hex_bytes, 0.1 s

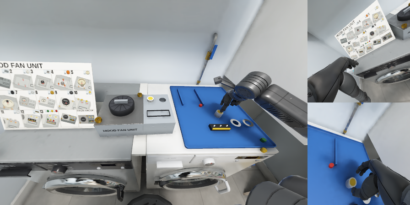R 388 369 392, 0 100 1, 58 0 82, 44, tips 15 18 124, 24 76 125, 7 76 125, -10 40 66, -21 39 60. L -489 242 26, 0 100 0, 25 0 -97, 96, tips 15 12 123, 21 -106 124, 4 -106 125, -13 -107 122, -28 -104 102. Base. Head -20 35. Camera 446, 3 67 74, 100 -4 0

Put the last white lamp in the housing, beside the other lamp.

8038078398008008008BE800800800800800800800800800800800800800800800800800800800800800000800800800800800800800800800800800800800800800800800800800800
